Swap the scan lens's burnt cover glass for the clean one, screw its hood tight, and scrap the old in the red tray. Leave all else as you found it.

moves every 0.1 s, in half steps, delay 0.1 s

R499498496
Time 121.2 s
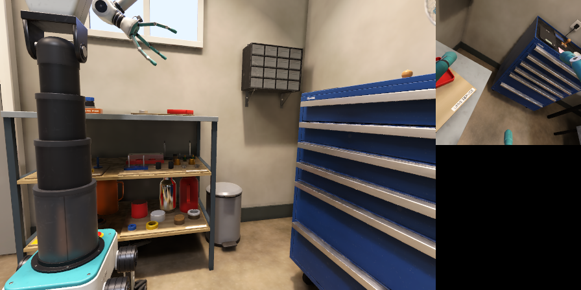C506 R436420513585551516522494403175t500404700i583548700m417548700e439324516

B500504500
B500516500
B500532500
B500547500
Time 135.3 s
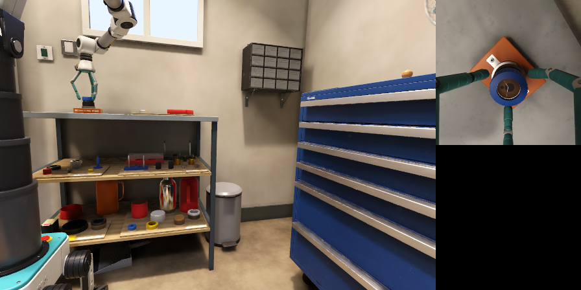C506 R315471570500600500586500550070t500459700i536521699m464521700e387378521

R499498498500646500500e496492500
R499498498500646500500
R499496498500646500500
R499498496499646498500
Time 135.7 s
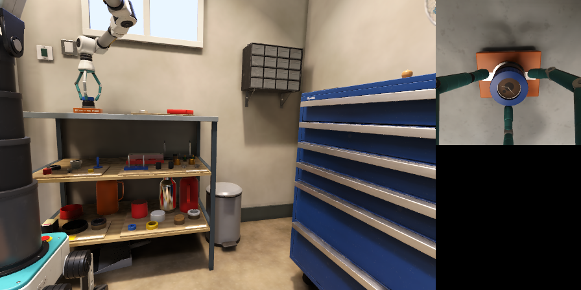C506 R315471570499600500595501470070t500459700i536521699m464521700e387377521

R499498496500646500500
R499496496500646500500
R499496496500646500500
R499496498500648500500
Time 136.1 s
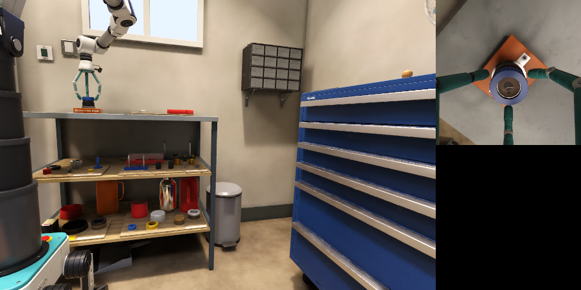C506 R315472570500600500543500410070t500459700i536521699m464521700e386376521

R499498498500648500500
R499498498500646500500
R499498496500646500500e494494502
R499496498500646500500
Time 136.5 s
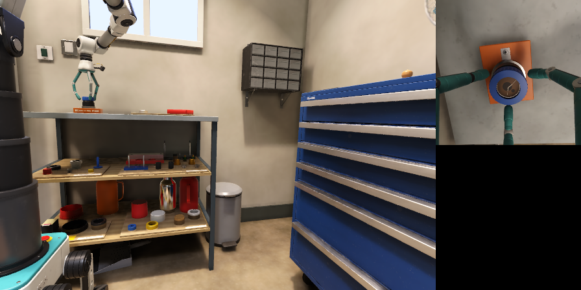C506 R315472570500600500462500408070t500459700i536521699m464521700e386375521

R499496496500646500500
R499496498500642500500
R499496498500622500500
R499500498500596500500
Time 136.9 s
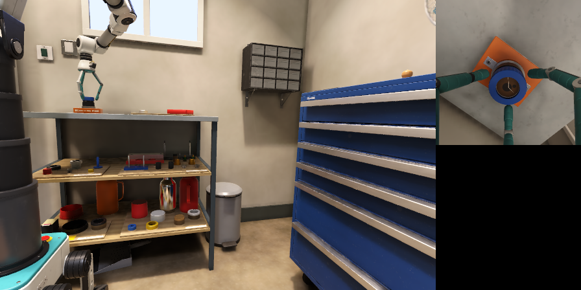C506 R315471570500600500406500465070t500459700i536521699m464521700e386374521

R499498498500560500500
R499498496
hold
hold
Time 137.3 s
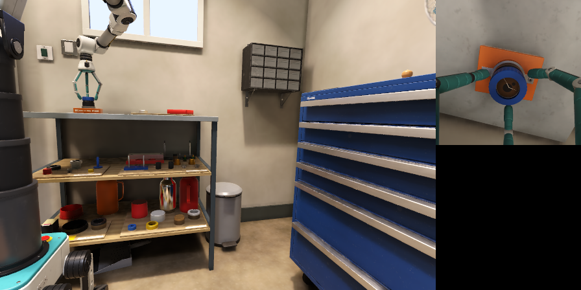C506 R315471570500600500400500498070t500459700i536521699m464521700e386373521

hold
hold
hold
R499498498
R499500498
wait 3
R499498496500496500500t500503500i498499500m503498500
R499498498500492500500t500508500i493496500m507496500
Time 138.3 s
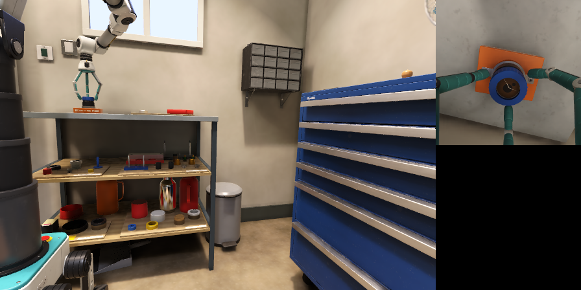C506 R315472570500600500400500499070t500459700i536521699m464521700e386373521

R499498498500490500500t500501500i498499500m502499500
R501496497500482500500t500507498i490494498m509495498
R499496496500446500500t500516496i481489495m519489495
R499496496500404500500t500524494i471484491m529483491
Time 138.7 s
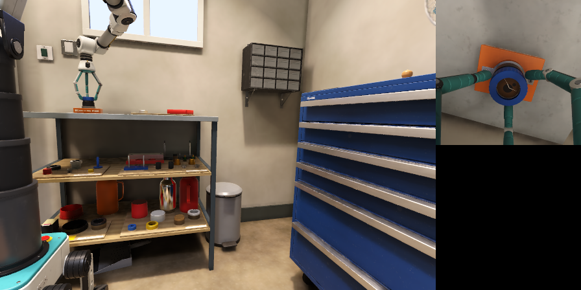C506 R315472570500600500400500493059t500463699i531518699m469518699e386374521

R499494496500372500500i473483492m529484491
R499494496500358500500m529485491e499502498
R499492496500354500500
R499492496502354499500
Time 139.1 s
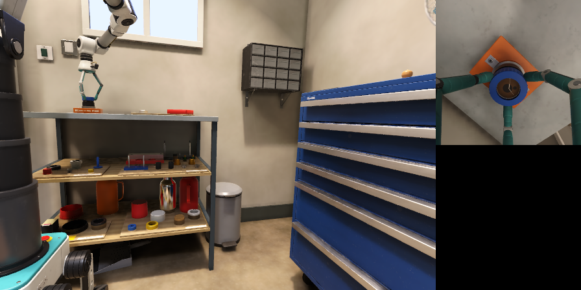C506 R315472570499600500422499437054t500467698i528517699m470516699e386375521

R499492496502354499500m529486491
R499492496502354499500
R499492496500354500500
R499492496500354500500
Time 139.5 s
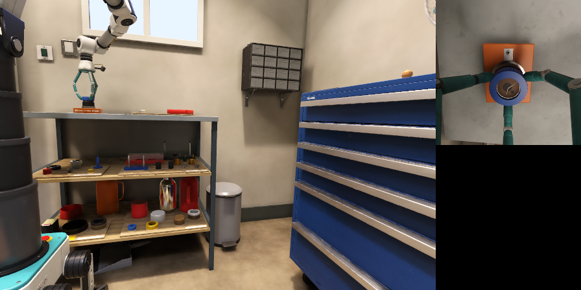C506 R315472570500600500494500400054t500467698i529517699m471516699e386375521

R499492496500352500500
R499492496502352499500
R499492496501354502500
R499492496501354502500
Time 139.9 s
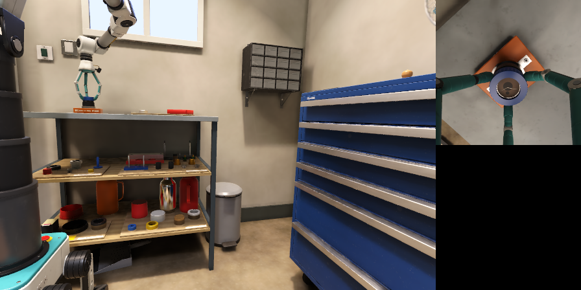C506 R315471570500600499570499428054t500467698i529517699m471517699e386376521

R501494497500354500500
R499494498500352500500
R499494498500354500500
R499492498501354502500
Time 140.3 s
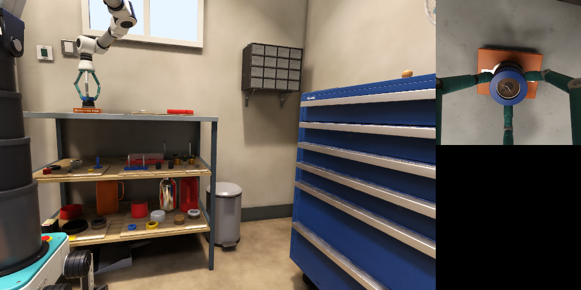C506 R315471570500600500600500503054t500467698i529517699m471517699e387377521

R499492498501354502500
R499492496500352500500
R499494496500352500500
R499494496500358500500
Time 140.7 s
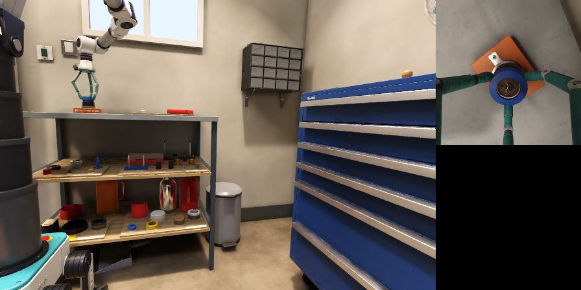C506 R315471570500600500565500576054t500467698i529517699m471517699e387378521

R499494496500378500500i473483491m529487491
R499494496500404500500
R499494496500440500500e496496501
hold
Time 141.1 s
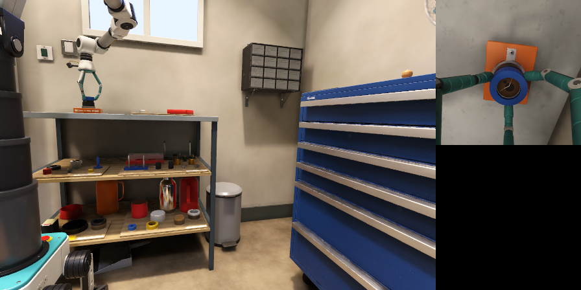C506 R315471570500600500499500600054t500467698i529517699m471517699e388379521

hold
hold
hold
R499496496t500520496i472484491m528485491
hold
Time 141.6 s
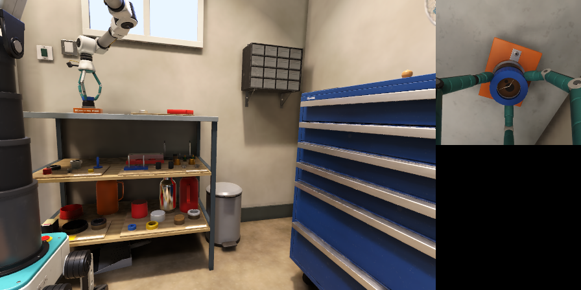C506 R315471570500600500486500599054t500467698i529517699m471517699e388378521

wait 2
R499496496500504500500t500517496i476486493m524487493
R497494499500508500500t500507499i490494498m510495498
R497494499500510500500t500499500i501500500m499500500
R497496499500520500500t500499500i501501500
R499498496500554500500t500499500i501501500m499501500
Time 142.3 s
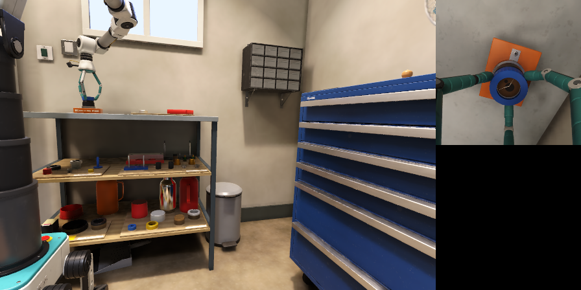C506 R315471570500600500489500599056t500466699i530517699m471518699e387378521

R499498496500596500500t500499500i501501500m499501500
R499500496500628500500t500496500i504502500m496502500
R499498498500642500500t500494500i504503500m494502500
R499498498499644498500
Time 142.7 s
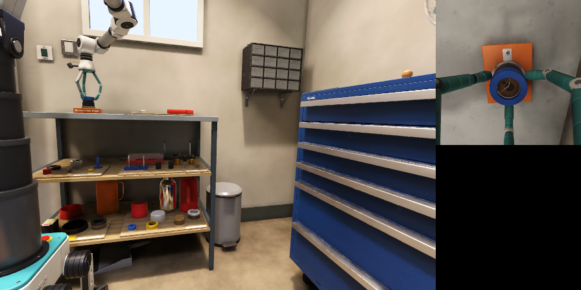C506 R315471570499600500531500595061t500463699i532518699m468519699e387378521

R499498498499646498500t500498501i502501500m498501500
R499498496500646500500
R499498496502646499500
R499498496502646499500e496494501
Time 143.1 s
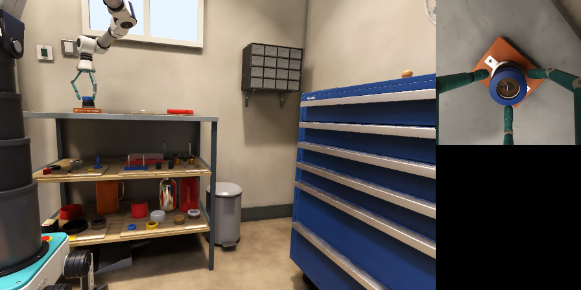C506 R315471570500600500591500541070t500458700i536521699m464521699e387378521

R499498496500646500500
R499498496500646500500
R499496498500646500500
R499496498500648500500
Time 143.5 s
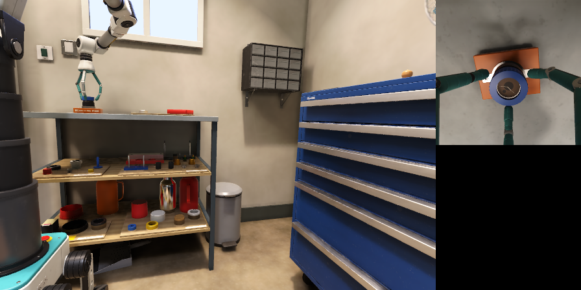C506 R315471570500600500592500461070t500458700i536520699m464521699e387377521

R499496498500648500500
R499498496500646500500
R499498496500646500500
R499498496500646500500e494490500
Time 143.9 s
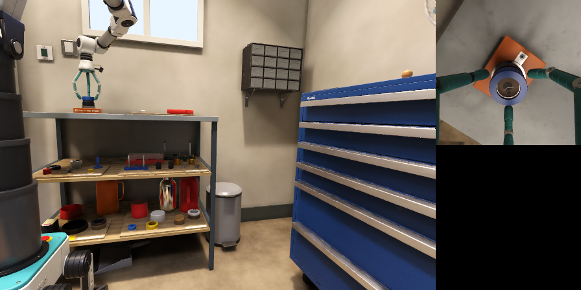C506 R315471570500600500533500405070t500458700i536520699m464521699e387376521

R499498498500646500500
R497496499500646500500
R499498498499646498500
R499496498500646500500
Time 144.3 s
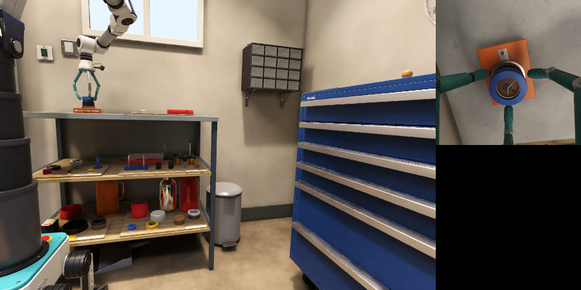C506 R315471570500600500452500412070t500458700i536520699m464521699e386374521

R499498496500642500500
R499498496500622500500
R499498498500596500500
R499498498500560500500
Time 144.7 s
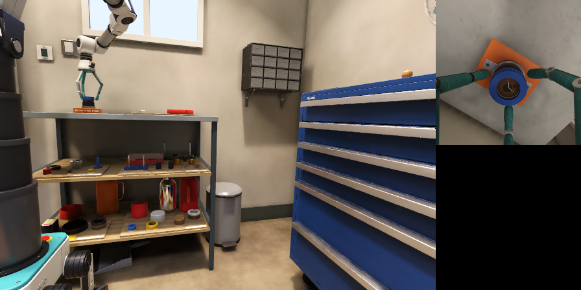C506 R315471570500600500404500473070t500458700i536520699m464521699e386373521

hold
hold
hold
hold
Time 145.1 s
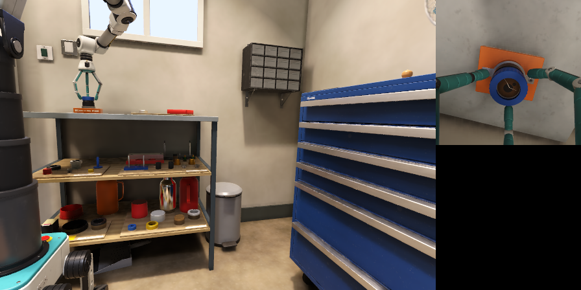C506 R315471570500600500400500499070t500458700i536520699m464521699e386373521

R499496496500496500500t500503500i498499500m502498500
R499496496500492500500t500509500i493496500m507496500
R497496497500490500500t500501500i499500500m501499500
R497498499500482500500t500507499i491495499m509495499
R497498499500446500500t500515497i481489496m519489496
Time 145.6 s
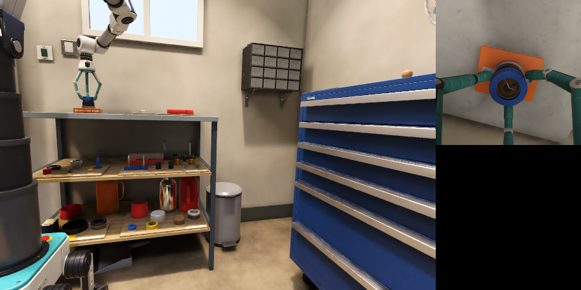C506 R315471570500600500400500495060t500464700i532518699m468519699e386373521

R499496498500404500500t500524494i471483492m528483492
R499496496500372500500t500523494i472484491m528485491
R499494496502358499500i473484491
R499494496502354499500i474483491
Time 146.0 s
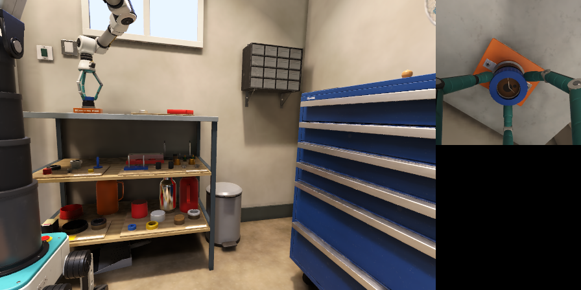C506 R315471570500600500411499454054t500467699i528518699m470516699e386374521

R499492496502354499500
R499492496500354500500
R499494496500354500500
R499494496500354500500e499500498
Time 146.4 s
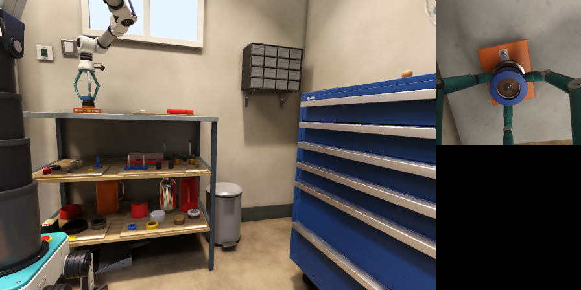C506 R315471570500600500473500404054t500467699i528517699m471516699e387375521

R499494496502352499500
R499494496502352499500
R499494496502352499500
R499494496500354500500
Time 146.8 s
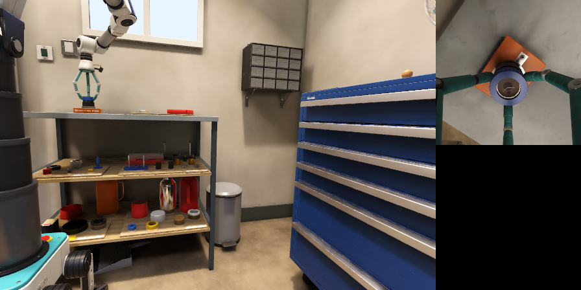C506 R315471570500600500553500415054t500467699i529517699m471517699e386375521

R499494496500354500500i474482491m529486491
R499494498500354500500
R499494498500354500500
R499494498500354500500
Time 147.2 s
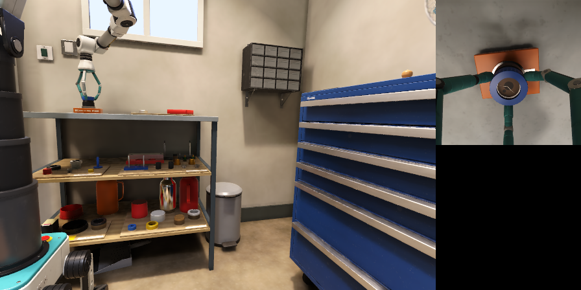C506 R315471570500600500598500482054t500467699i529517699m471517699e387376521

R499494498500354500500
R499494498501354502500
R499494498501352502500
R499494498500352500500
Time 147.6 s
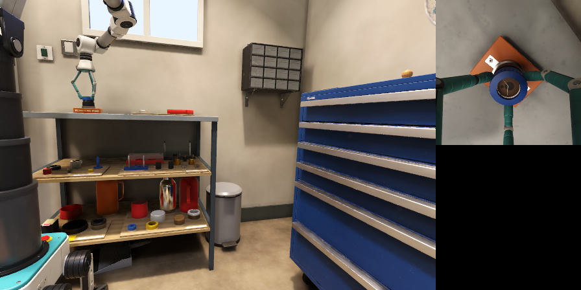C506 R315471570500600500580500560054t500467699i529517699m471517699e387377521

R499494498500356500500
R499494498500378500500
R499494498500404500500
R499494498500442500500
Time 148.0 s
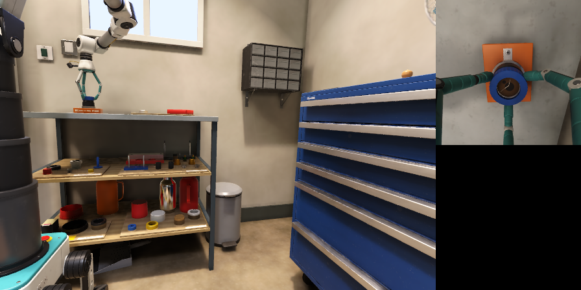C506 R315471570500600500512500599054t500467699i529517699m471517699e388378521

hold
R497494497500490500500t500521495i472484491m527486491
hold
hold
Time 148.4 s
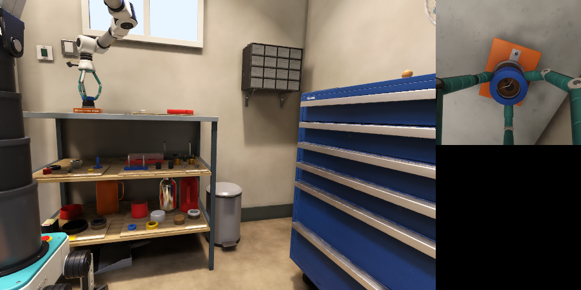C506 R315471570500600500486500599054t500467699i529517699m472517699e388379521

hold
R499494498500504500500t500511498i486491497m514493497
R499496498500508500500t500499500i500500501m501500500
R499496498500512500500i501500500m499500500
R497498497500520500500t500499500i501501500m499501500
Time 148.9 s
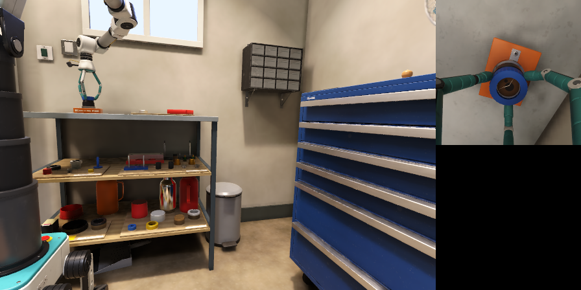C506 R315471570500600500487500599056t500465699i530517700m471517699e388379521

R499500496500554500500t500499500i501501499m498501500
R499500496500596500500t500498500i502502500m498501500e493496503
R499500496499628498500t500494500i504503500m495503500
R499498496500642500500t500495500i504503500m495502500
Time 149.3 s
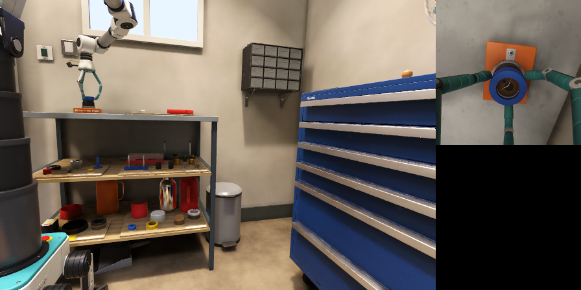C506 R315471570500600500513500599061t500463699i532518699m469519699e388378521

R499498496500644500500
R499500496500646500500
R499498498500646500500
R497498499500646500500
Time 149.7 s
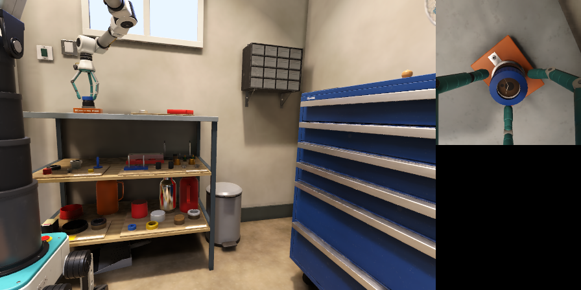C506 R315471570500600500581500559070t500458699i536521699m464521699e387377521

R499498496500646500500
R499498496500646500500
R499498496500646500500
R499496498500646500500e496494501
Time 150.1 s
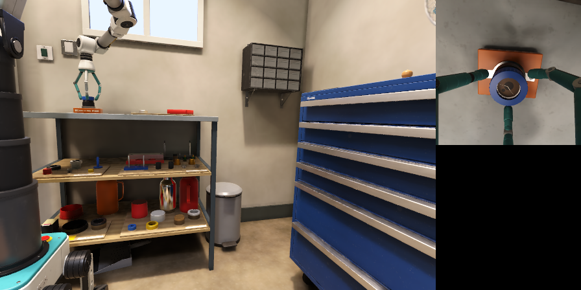C506 R315471570500600500598500480070t500458699i536521699m464521699e387377521

R499496498500646500500
R499496498499646498500
R499496496500646500500
R499498496499646498500
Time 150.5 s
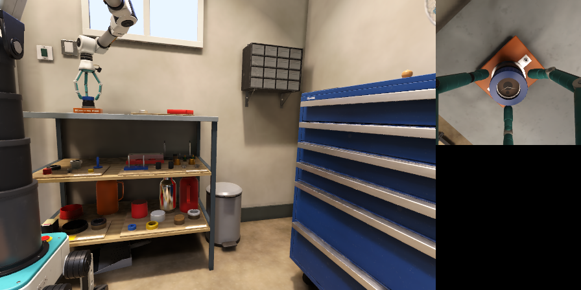C506 R315471570499600500552500414070t500458699i536521699m464521699e387376521

R499498496500648500500
R499498498500648500500
R497498499500646500500
R499498498500646500500e494490500
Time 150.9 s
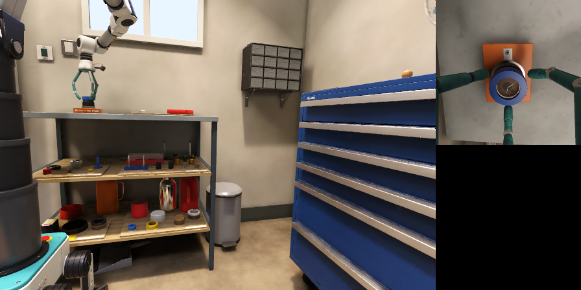C506 R315471570500600500471500404070t500458699i536521699m464521699e387375521

R499498496499646498500
R499496496499642498500
R499496496500622500500
R499498498500596500500
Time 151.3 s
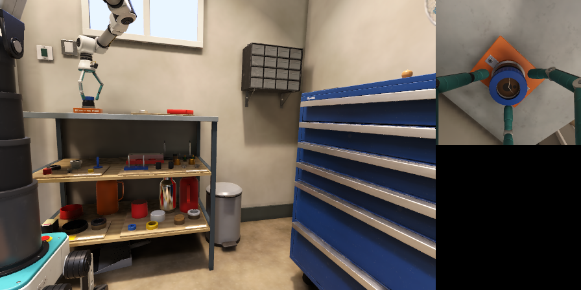C506 R315471570500600500410500456070t500458699i536521699m464521699e386373521

R499498498500560500500
hold
hold
hold
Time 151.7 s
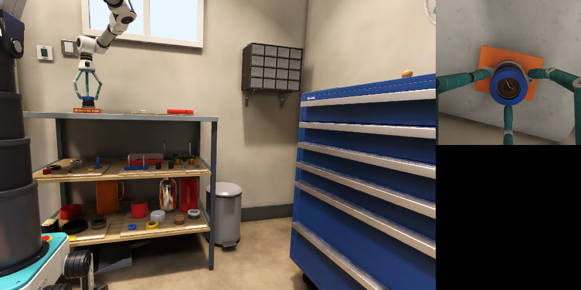C506 R315471570500600500400500498070t500458699i536521699m464521699e386373521

hold
R499498496500496500500t500502500i498499500m502499500
R499498496500492500500t500508500i493496500m507496500
R499498496500488500500t500506500i495497500m505497500
R499498498500480500500t500506499i492495499m508496499
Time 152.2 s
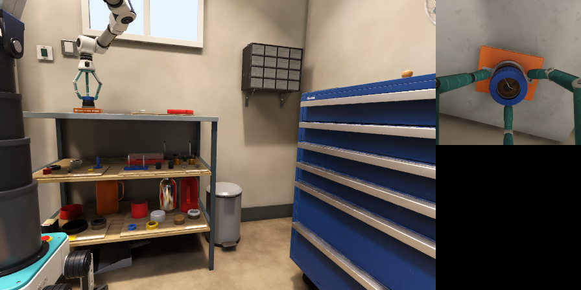C506 R315471570500600500400500497065t500461699i534520699m466519699e386373521

R499496498500446500500t500513497i483490496m517490496
R499496498502406499500t500521495i473484492m527485492
R499494496502372499500t500521495i473484491m528484491
R499494496502358499500
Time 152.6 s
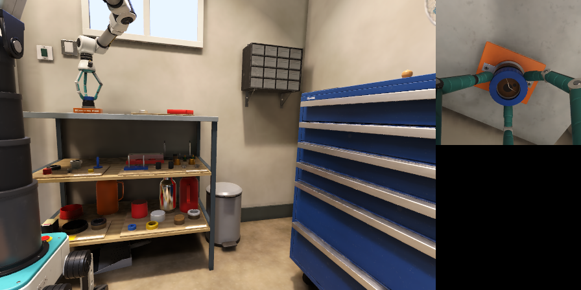C506 R315471570500600499404500472055t500466698i529517699m470517699e386373521

R497492499500354500500
R497492499500354500500i474485492
R497492499500354500500m528485491
R497492497500354500500
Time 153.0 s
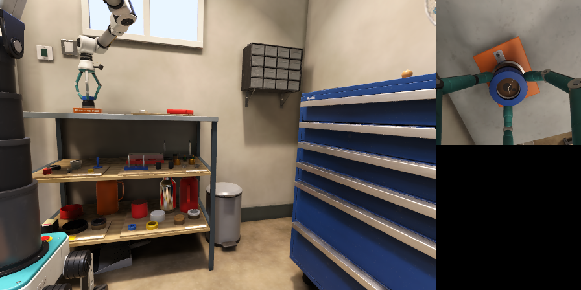C506 R315471570500600500454500411054t500467698i529517699m470516699e386375521

R497492497500354500500
R499492496500354500500
R499492496501354502500
R499492496501352502500
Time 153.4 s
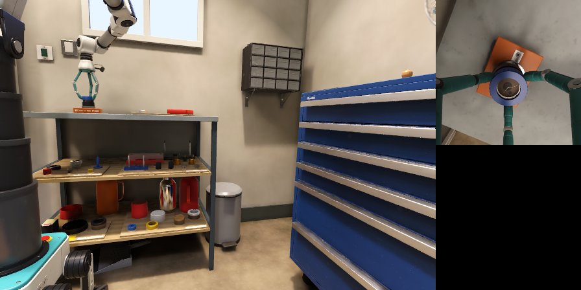C506 R315471570500600499534499406054t500467698i529517699m470517699e386376521

R499492496501352502500e502498499
R499492496502352499500e496502501
R499492496502354499500e496502501
R499492496500354500500e501506497
